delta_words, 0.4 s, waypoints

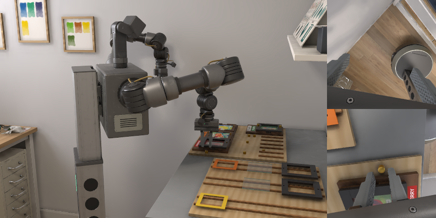R 196 593 1733, 0 100 0, -98 0 19, 24. L -17 419 2287, 0 100 0, 27 0 -96, 110. Base. Camera 650, 0 23 97, 100 1 0

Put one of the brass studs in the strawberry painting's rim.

R right 1 down 30 away 2 L away 1 B500500500
